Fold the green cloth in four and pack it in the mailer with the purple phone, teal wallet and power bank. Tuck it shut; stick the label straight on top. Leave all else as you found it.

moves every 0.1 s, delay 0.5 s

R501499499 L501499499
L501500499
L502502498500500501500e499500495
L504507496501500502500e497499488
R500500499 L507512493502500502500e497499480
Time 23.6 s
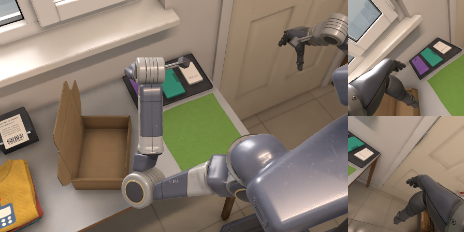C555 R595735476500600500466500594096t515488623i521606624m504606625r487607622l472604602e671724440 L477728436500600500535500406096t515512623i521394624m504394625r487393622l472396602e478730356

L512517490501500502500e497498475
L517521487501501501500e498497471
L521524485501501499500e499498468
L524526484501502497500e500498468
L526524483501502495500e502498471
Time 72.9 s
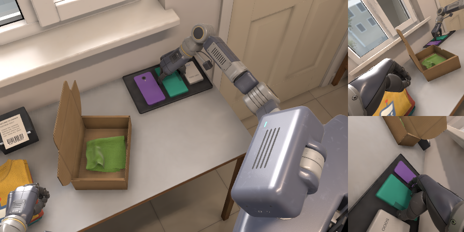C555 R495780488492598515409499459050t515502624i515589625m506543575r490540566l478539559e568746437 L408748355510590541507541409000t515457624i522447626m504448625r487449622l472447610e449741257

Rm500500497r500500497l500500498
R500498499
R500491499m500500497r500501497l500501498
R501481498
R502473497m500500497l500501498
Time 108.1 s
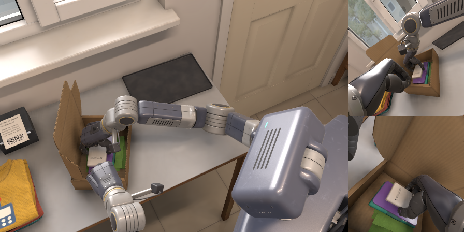C555 R434774406499600497400499500037t514510624i515579625m506545563r490543556l478542551e533750422 L450751373479591536545542421000t514457624i521447626m504448625r487449622l472447610e468770278

R503492500m500498507r500499504l500499503
R505484500t502497500m500498508r500498507l501498506
R508476503t501501500m500500506
R511471507m500501504r500500504l500500503e501488510
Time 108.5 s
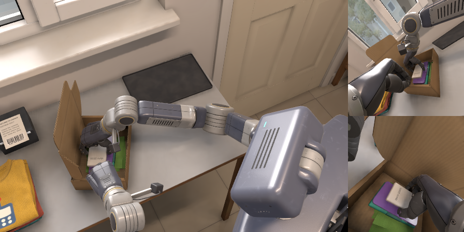C555 R434774406499600497400499500041t513508624i515582625m506545563r490543556l478542551e533750422 L450751373479591537545542421000t514457624i521447626m504448625r487449622l472447610e468770278

R514470513m500501503r500500502l500500502e504487512 Li500502499
R516473518r500500502l500500502e507489512
R515479518t500501500l501499502
R512483515r500500502
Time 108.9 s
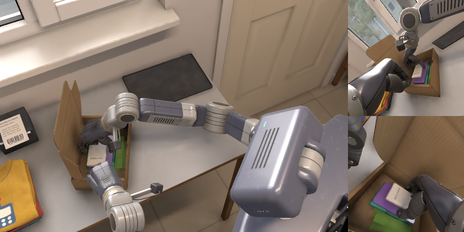C555 R436769406499600497400499500047t515503624i515588625m506543570r490541561l478540555e533749423 L450751373479591536545542421000t514457624i521447626m504448625r487449622l472447610e468770278

R509488511
R506491507
hold
hold
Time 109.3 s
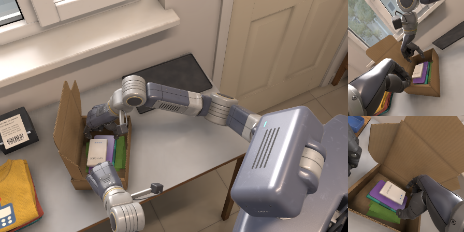C555 R442757413498600497400498500046t515505624i515588625m506544574r490541565l478539559e535745427 L450751373479591537545542421000t514457624i521447626m504448625r487449622l472447610e469770278

R501500499
hold
Li500503499
hold
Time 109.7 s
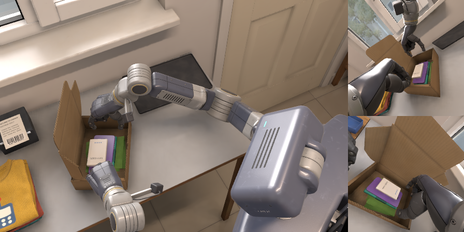C555 R445752417498600497400498500046t515505624i515588625m506544574r490541566l479539560e537742430 L450751373479591536545542421000t514457624i521447626m504448625r487449622l472447610e469770278

hold
R500500499
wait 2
R501499499
hold
Rt500500501i500501500m500500501
Rt500496501i502506501m499501512
Rt500490501i505510501m498514535
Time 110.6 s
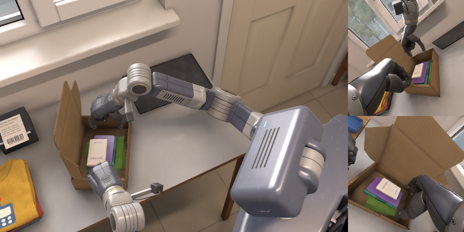C555 R445753417498600497400498500046t515505624i515588625m506544574r490541566l479539560e537742430 L450751373479591536545542421000t514457624i522447626m504448625r487449622l472447610e469770278

Rt500485499i507511500m499537547 Lt501497499
Rt500487498i507512498m501558538
Rt500492498m502545518
Rm502527502
Rm500512499
hold
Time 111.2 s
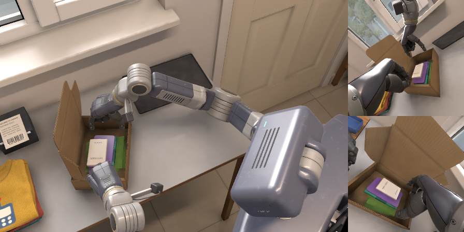C555 R445753417498600497400498500059t515499625i518596626m505548598r490541566l479539560e537742430 L450751373479591536545542421000t514457624i522447626m504448625r487449622l472447610e469770278

Rm500504500
Lt501496500i499503499
hold
Re502497503 Lt501496499
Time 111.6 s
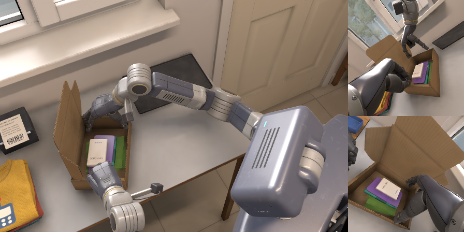C555 R445753417498600497400498500096t515488623i524606624m506601625r490541566l479539560e537742430 L450751373479591536545542421000t514457624i522447626m504448625r487449622l472447610e469770278

Re505489509 Lt501497499
Re507483513
Re507482513
Lt501497499
Li500503499
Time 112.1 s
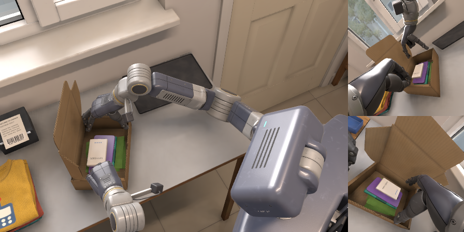C555 R445753417498600497400498500096t515488623i524606624m506606625r490541566l479539560e537742430 L450751373479591536545542421000t514457624i521447626m504448625r487449622l472447610e469770278

hold
hold
R498493506500501500500t500505501i500496501m500495500 L499501508
R496485514501502501500t500507501 L498503517
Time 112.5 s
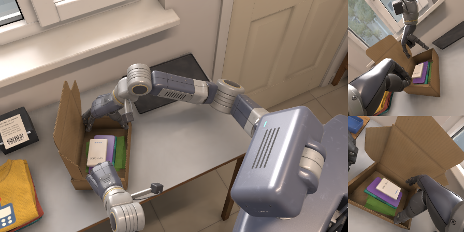C555 R445753417498600497400498500096t515488623i524606624m506606625r490541566l479539560e539736435 L450751373479591536545542421000t514456624i521447626m504448625r487449622l472447610e468770278

R495479520503503501500i500494501m500494500e496482505 L496504525
R495475525503504500500t500504501i500498500m500499500e495476506 L495505530
R494469531504505501500t500508502i500496501m500496501r500500499l500500499 L493507536500500499500
R494465534504505501500t500506500i500496500m500494500r500499500l500501500 L492510540499500498500
R493464536504505501500t500503500m500495500l500500501 L488514538494500497500
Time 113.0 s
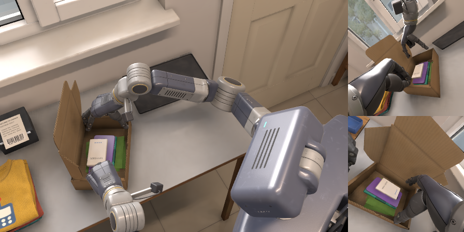C555 R444751418498600497400498501096t515489623i524605625m506605625r490541566l479539560e539735435 L449752375479591536545542421000t514456624i521447626m504448625r487449622l472447610e468770278

R489466535505505501500t500500499m500496500l500500501 L484517531490500495500
R474475526504504501500t500502499i500497499m500495500 L484516521489500493500
R462488515t500503500i500496500m500495500 L486515513489500493500t501498499
R469513506502501500500t500505500i500496500m500495500 L489513508491500495500e489484514
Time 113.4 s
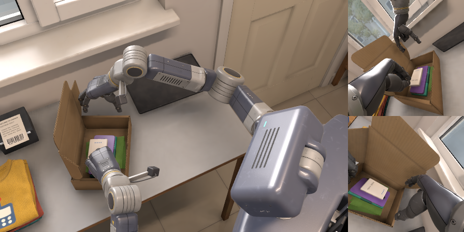C555 R441741430497600502400497506089t515496625i524599626m506600625r490541566l479539559e537726438 L446754388479591536545541421000t514456624i521447626m504448625r487449622l472447610e462766287

R483535501t500505500i500494500m500495500 L492511505493500496500
R495541500m500495500e501521499 L496512504495500497500
R502534500499500501500t500504500i500495500m500495500e507519502 L498513502497500499500
R511523499497501501500t500504500i500495500m500495500 L500512500499500500500
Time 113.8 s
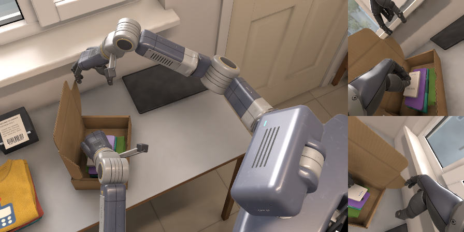C555 R434727445497600507401496513079t515500624i523595626m506594625r490540566l479539560e530713436 L440762402487596523548527416000t514456624i521447626m504448625r487449622l472447610e454758299

R517512498496503501500t500504500i500498500m500498500l500500499 L500510499t501497499
R521506498495504500500t500502500i500497500m500497500 L501506499
R521505497493505499500t500504500i500501500m500499500 Lt501491497i499507498m500502499
R518504494491507499500t500504500m500499500 Lt502484493i499511496m500505498
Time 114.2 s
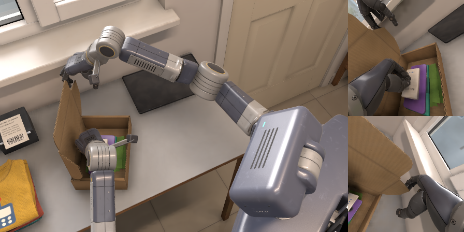C555 R425738447497600509401496514067t515506624i523588625m506587625r490540566l479539560e524716432 L436768405494599512549513414000t514457624i521447626m504448625r487449622l472447610e451753304

R516503490490508498500t500504500 Lt503482492i499512495m500505497
R512502485490510496500t500504500 L499504499t503483492
R508500481491511496500t500504500i501499500m501500500
R503498478493510497500t500504500i501499500
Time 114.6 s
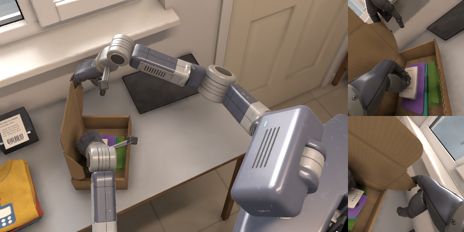C555 R431745446496600503402496518060t515510624i523585625m506584625r490540566l478539559e531723435 L436771405494599511549513414000t514456623i521447626m504447625r487449622l472447610e452754304

R500496477495509498500t500503500i501499500e494497498
R496496475496508498500t500501500i501497501m500498500e491494497 Lt503484493i498511495
R492496474498506498500t500505499i501495500m500496499r500501498l501500499 Li498512495
R491496477499504498500t500510498i501493500m500494499r500500497l501500497
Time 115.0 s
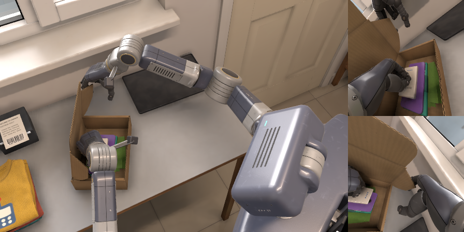C555 R438746443498599490405502531057t515514624i523588625m506584625r490540566l478539559e535726436 L436771405494599511549513414000t514453622i522448626m504448624r487449622l472447610e452754304

R493497484499503499500t500513498i501492500m500493499r500500497
R500495496500501500500t500511498i501492500m500493499r500500497 Lt503484493
R508492508t500508499i501491500m500494500r500500497l501500498
R514490519i500492499m500494499r500500497l501501498
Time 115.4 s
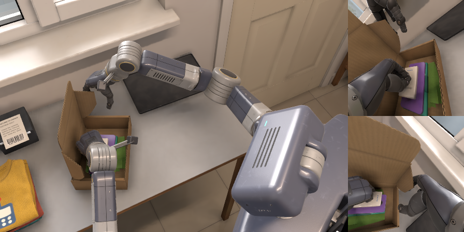C555 R439745434499598481411508545053t515518624i523589625m507583625r490540566l478539559e534726436 L437771405494599512549513414000t514453622i522448625m504448624r487449622l472447610e452754304

R515487524501498501500t500502500i500495500m500496500r500500497l500501498
R509483522503494505500t500504500i500495500m500495500r500500497l500500498
R500479517505491509500t501506499i500495500m500496500l500500498
R492479510507490510500i500495499m500495499r500501498l500501498
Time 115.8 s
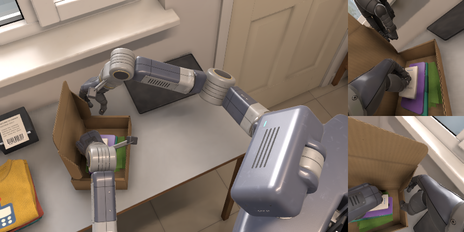C555 R437744428500598480414510550034t516530622i523582625m507576624r490540563l479539556e531725434 L436771405494599512549513414000t514453622i523448625m504448624r487449622l472447610e452754304

R488480505508489511500i500495499m499495499e502497502
R486481502507489511500t499487503i501497501m500502502r500500506l500499505e501498501
R485482501507489511500e500499500
R485482501507489511500
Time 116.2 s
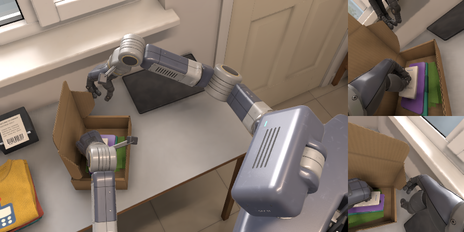C555 R442738438497598482412506546023t516534622i523574625m507570624r490540560l479540554e536724437 L436771405494599512549513414000t514452622i523448626m504448624r487449622l472447610e452754304

R486483502507490511500m500501500
R487484502506490511500r500500502l500500502
R489486502506491510500
R491487501505493508500
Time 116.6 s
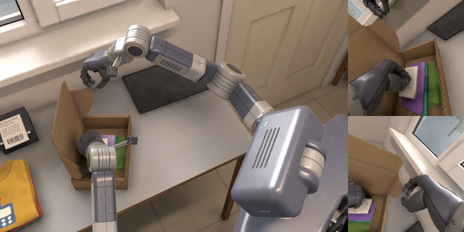C555 R437729442483598491406487531014t516537622i523568624m506565624r491540559l479540553e537723438 L436771405494599512549513414000t514452622i523448626m504448624r487449622l472447610e452754304

R492490500504494506500
R494492500503495505500
R496495500502497503500
hold
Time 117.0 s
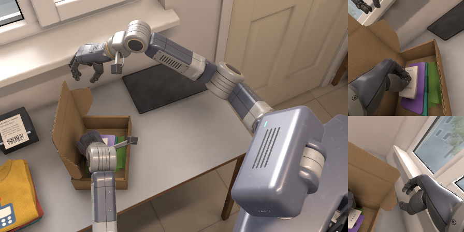C555 R430722443468595497406469513028t515526624i524568626m506568625r491540564l479539558e536723438 L436771405494599512549513414000t514452622i523448626m504448624r487449622l472447610e452754304

hold
hold
R495499493500500499500 L504496496t505475487i497517493m501507497
R489498485500500497500 L509488494t505472484i497518491m501508496
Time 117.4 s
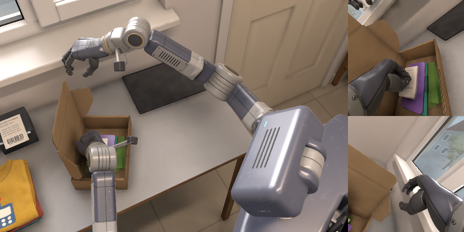C555 R426717444459591500409459502028t515525624i524568626m506568625r491540566l479539559e535723437 L436771405494599512549513414000t514452622i523448626m504448624r487449622l472447610e452754304

R487497476500500496500 L513478492i497519491
R489497469500500497500 L517471489i499520490
R495497465 L521465486
R499498465e496499497 L521461482500502500500t506475486i497518492r500499500l500499500e490486502
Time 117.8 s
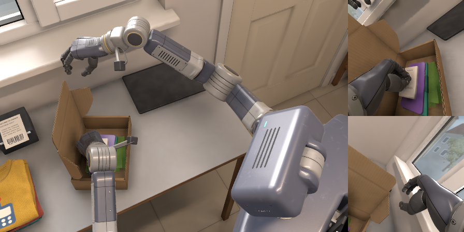C555 R425716443458591500409458501028t515525624i524568626m506568625r491540566l479539559e535723437 L437771405494599511549513414000t514452622i523448626m504448624r487449622l472447610e452754304

R501500469 L517463474500504500500t503493497i499503499m500495501r499487503l497489502
R501500474t500504500i500495500m500496500 L512466466500506500500t501531506i502473504m500474504r499469504l496470501
R500500479t500505500i500494500m500495500 L508469461500507500500t500552504i500455501m499454502r499456501l498459497
R500499485t500505500i500493500 L504471458500508500500t500553502i500457499m500460500r501459497l502462492
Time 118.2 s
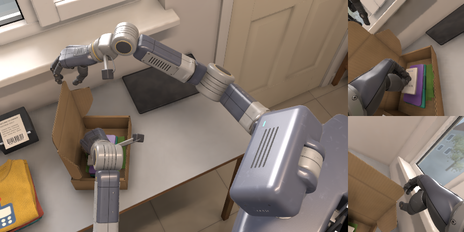C555 R420716432462593500407462501028t515525624i524568626m506568625r491540566l479539559e529720434 L443761401494599511549513414000t513450622i522449625m504447625r487449622l472447610e451753304

Rt500504500i500493500m500495500 L503471457500508499500t501538497i498469496
R501499498t500504500i500493500m500495500 L503471457500508500500m501488497r501488497l503490495
Rt500504500i500493499m500495500 L498472459500507500500e491489476
Rt500504500i500493499m500495500 L490474462501505500500m500495499e489482467
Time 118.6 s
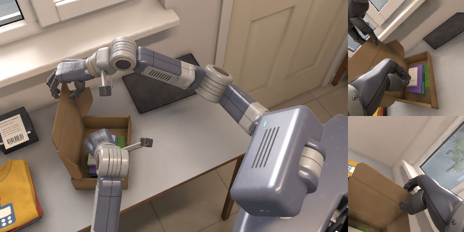C555 R420716420462593500407462501024t515527624i524566626m506566625r491540566l479539559e528720433 L449745389494599512543514411011t514461625i523437628m504434628r486429626l468428612e447748302

Rt500504500i500494500m500495500 L474480474502500501500e492485470
R501500499t500505500m500495500 L460487488502494501500e497494483
Rt500505500i499499500m500495500 L457493497502492500500e499497491
R502500501500500501500t500502500i499496499m500499500 L460496501502492501500
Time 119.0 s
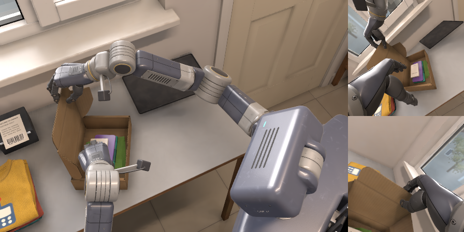C555 R419716417462593500407462501012t515532624i524557626m506560625r491540566l479539559e527720433 L451733370495599514532514406095t515509624i521399626m504399626r487396622l471398604e444746294

R505501500500500505500t501515495i497490496m499495497r499501499l500500499 L466497501502492501500
R507502501500500510500t503528487i496485493m499490493r500500497l501500497 L473497501502494501500
R510503501500500515500t505536481i494481491m499487491 L482498501502496501500
R511503500500500518500t505533483i495482492r500500497 L489499501501497501500
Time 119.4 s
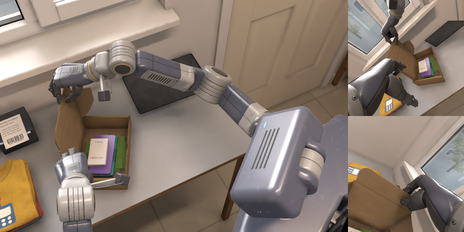C555 R419715417462593500407462501004t515535625i525553627m506554625r491540566l479539559e527720433 L438725361494598516535517408096t515510624i521397625m504396625r487395622l472398603e441740282

R512504500500500519500t504533483m499487492r500500497l501501497 L495499500
R511505500500500519500i494481491m501487493
R510506500501500519500r500500497
R509507500501500520500r500500497l500500498
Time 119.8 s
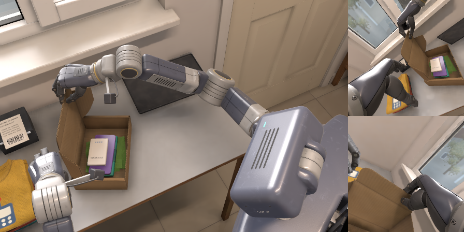C555 R421716417453588500412453501000t515538624i524551625m506551624r490540564l479539558e530725434 L423724362492598518544520412096t515510624i521397625m504396625r487395622l472398603e441739281

R509508500500500520500
R508509500500500520500
R507511500501499519500r499501498l500501499
R507513500501499518500
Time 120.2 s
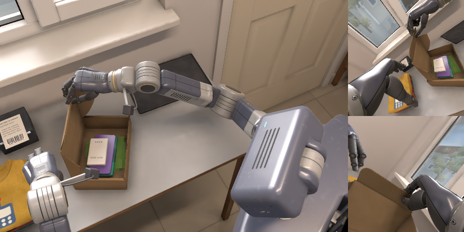C555 R425717417431572500428431501000t514538624i523551626m504551624r491540561l480540554e540741432 L421724362491598519545521413096t515510624i521397625m504396625r487395622l472398603e441739281

R506514500500500515500
R505514500500501511500r500501499l500501499
R503515500500500508500
R501517501500500505500t503525489i496485494m503489494
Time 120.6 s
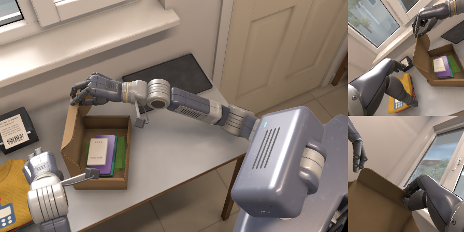C555 R428719417413549500451413501000t514538624i523550626m502551624r491540558l479540553e549757425 L421724362491598519545521413096t515510624i521397625m504396625r487395622l472398603e441739281

R501518501500500502500t501509497i499495498m501496498
R501517500t500499500i500501500m499501500r500499501l500499501
R501515499500500498500t499498499i500503500m495502500
R502514500500500497500t499497499i499503500m498503500
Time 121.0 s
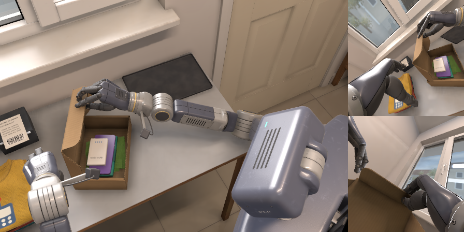C555 R431722417405530500470405500000t514539624i524550626m502551624r490541557l478541551e558761423 L421724362491598519545521413096t515510624i521397625m504396625r487395622l472398603e441739281

R502512500500500496500t500496500i500503500m499503500
R502511500500500495500t500495501i499508500m500504500r500500502l500500502
R502512500500500494500t500491501i499513499m502511500r500500504
R501513500500500493500t501493501i499514498m504511499r500499504l501499505
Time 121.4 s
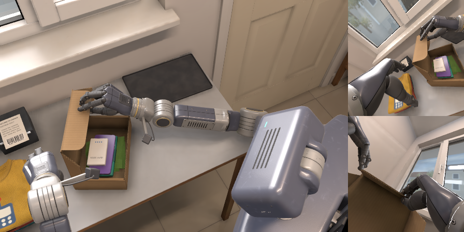C555 R432727417403526500474403500001t515537624i524553626m503553624r490541557l478541552e562760425 L421724362491598519545521413096t515510624i521397625m504396625r487395622l472398603e441739281

R499513500500500491500i499508496m505509498r500501505
R497511499500500490500i499502496r500500504l500500503
R497509498500500491500i499497497m504498499r500501503l500500502
R498507498500499493500i500495499m503494499r500500502l500500502
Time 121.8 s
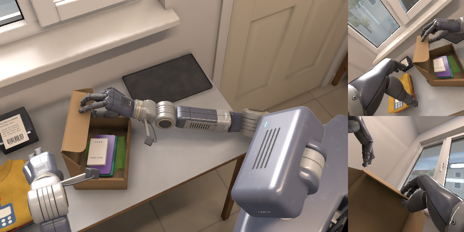C555 R433731417405530500470405500014t514533624i524562627m501562626r490540558l478541553e564761425 L421724362491598519545521413096t515510624i521397625m504396625r487395622l472398603e441739281

Ri500493500m502491499l501499502
Ri500492500m500490499r500500501
Ri500493501m500490499
R499503499i500494501m499491499
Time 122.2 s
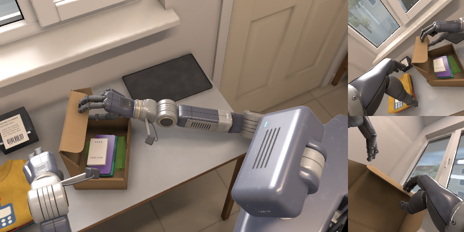C555 R433735417409541501459409500035t515527625i523575623m506578625r490540564l478540557e564762423 L421724362491598519545521413096t515510624i521397625m504396625r487395622l472398603e441739281

Rm499492499
R499503499i500496501m498493500
hold
R503501499m498496500
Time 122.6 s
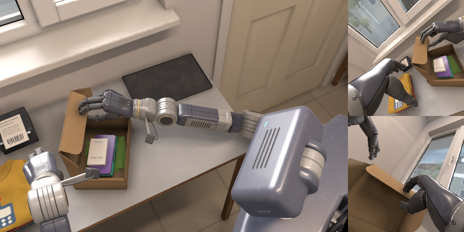C555 R433736417410544500456410500030t515527625i523569623m509573625r490540566l479539559e563762423 L421724362491598519545521413096t515510624i521397625m504396625r487395622l472398603e441739281

R511496500
R517492501499500498500i501499500
R520488503499500497500i501501500
R520486506500500494500m499499500
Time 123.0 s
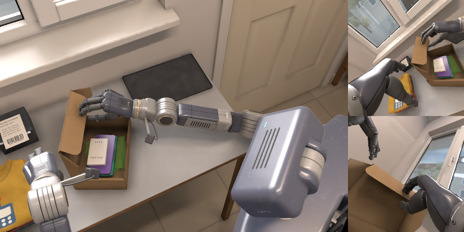C555 R433736417410544500456410500025t515527625i523566625m508568625r490540566l479539560e563762424 L421724362491598519545521413096t515510624i521397625m504396625r487395622l472398603e441739281

R517484510500500491500i500502500m499500500
R511485517500499488500t500493500i500508500m499508500
R504489525501498485500i500509500m500510500
R498493533501498483500m501508500
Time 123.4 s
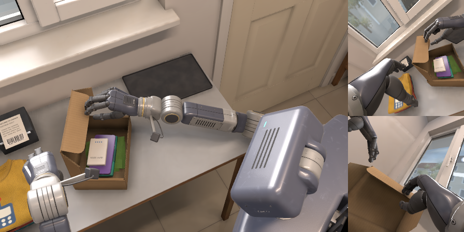C555 R438734417411546500454411501023t515527625i524564626m506566625r490540566l479539560e566762423 L421724362491598519545521413096t515510624i521397625m504396625r487395622l472398603e441739281

R493496537500497483500
R490498535500496483500t500499500 L501500502501498501500
R487499531501496484500 L501501506503497502500
R483501522501496484500 L502503511505496503500
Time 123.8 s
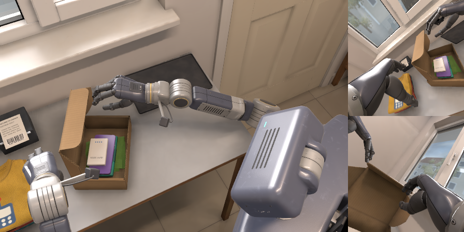C555 R444728424419559499441419500030t515524625i524569626m505569625r490540566l479539560e570756430 L421724362491598519545521413096t515510624i521397625m504396625r487395622l472398603e441739281

R479505513501495484500 L503504515506494504500
R476507506502495485500 L503504517507493504500
R474509503502496486500 L503504518508492505500
R475510500502497488500e460476491 L503504518507493505500
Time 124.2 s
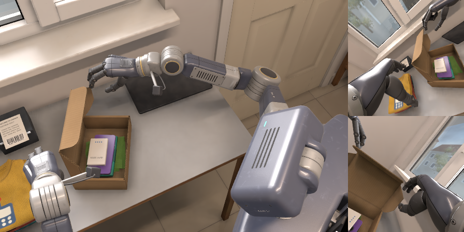C555 R441728440438578496422438496040t515520625i524574626m506575625r490540566l479539560e567733443 L421724363489597520547522414096t515510624i521397625m504396625r487395622l472398603e441740281

R478510499502498490500e464482488 L503503515506494504500
R482508499502499492500e469487487 L503502511505495503500
R487506498501499495500 L503501507504497503500
R493503499501500497500 L502501504
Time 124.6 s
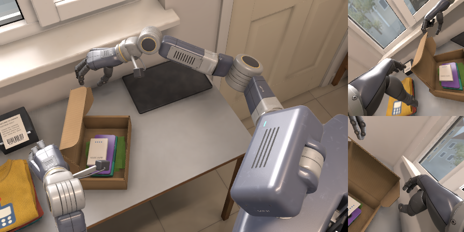C555 R432731445459591494410458488040t515520625i524574626m506575625r490540566l479539560e551721444 L421726370481594528553533422096t515510624i521397625m504396625r487395622l472398603e443744283

R498500500501500499500
L501499500500499500500
hold
R501500499
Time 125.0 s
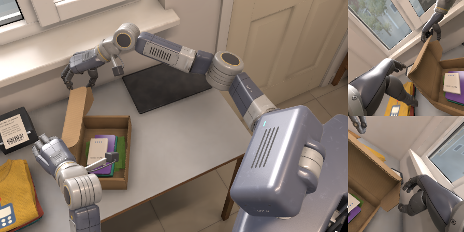C555 R423736445473596495405472484040t515520625i524574626m506575625r490540566l479539560e535713439 L422727377473590533557543430096t515510624i521397625m504396625r487395622l472398603e446748287

L501505500500501500500e502502496
R501500498 L500514502e506508494
R502499495 L501520505500502500500
R503499491 L503522509500504500500
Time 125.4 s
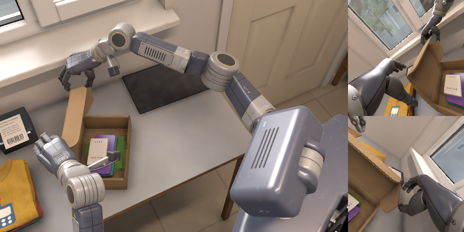C555 R421736445475597495405474483040t515520625i524574626m506575625r490540566l479539560e532711437 L422727378472590534558544431096t515510624i521397625m504396625r487395622l472398603e446749288

R505499486 L504517514501506501500
R507500481 L505508519501508501500
R510500480 L508503520502510501500
R514500482 L511502517503510502500
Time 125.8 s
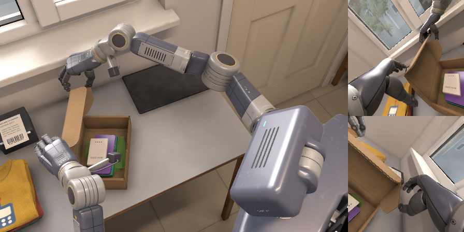C555 R421736444474597495405474483040t515520625i524574626m506575625r490540566l479539560e532711437 L422732379473590534557544430096t515510624i521397625m504396625r487395622l472398603e447751286

R518500487 L515505511505511503500
R522501493t501500499 L519507505506512503500i500498499
R524503496e520505507 L521509500507512503500
R523505498t503500500e521504507 L521511497507513503500t502497501e516515482
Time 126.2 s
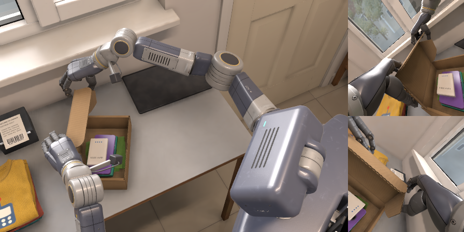C555 R423736438474597496405474483040t515519625i524574626m506575625r490540566l479539560e535712439 L423738386476589538549545425096t515511623i521397625m504396625r487395622l472398603e450755287

R523507500 L519513496505514502500e514512481
R523508501 L517514495504515501500t503497501i501497499e513510484
R521510502t503501500 L515515496504515501500e511507486
R520512502 L514516496502515500500i502496499
